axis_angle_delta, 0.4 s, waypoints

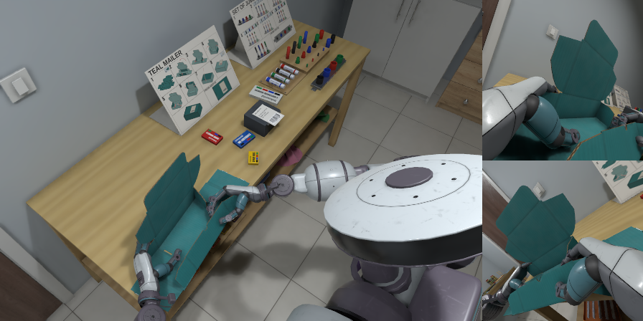R 573 -99 817, 1 95 -31, 100 0 3, 24, tips 23 40 150, 30 80 152, 6 90 152. L 644 90 802, 19 -88 -44, -92 -1 -38, 68, tips 36 -17 153, 30 -107 154, 6 -105 154. Base. Camera 155 358 1920, 36 -50 -79, -80 -61 2

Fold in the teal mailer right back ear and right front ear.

right position: -0.1 1.7 -0.3; rotation: -0.92 0.39 0.01 1.7; gripper: 2.6; thumb: -0.1 -0.5 0.2; index: 0.0 0.1 0.2; middle: 0.0 -0.7 0.1
left position: 0.0 -0.5 -1.5; rotation: -0.57 0.22 -0.79 1.3; gripper: 7.5; thumb: -1.5 0.8 0.0; index: 0.0 0.3 0.0; middle: 0.0 0.1 0.0
base: 0.0 0.0 0.0
